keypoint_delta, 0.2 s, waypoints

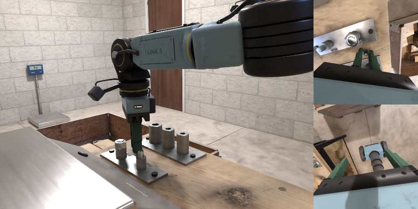R 318 35 878, 0 100 0, 74 0 67, 110. L -54 234 556, 0 100 1, -22 -1 97, 19. Camera 251, -1 24 97, 100 3 0

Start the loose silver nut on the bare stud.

L500487500502501492498500508
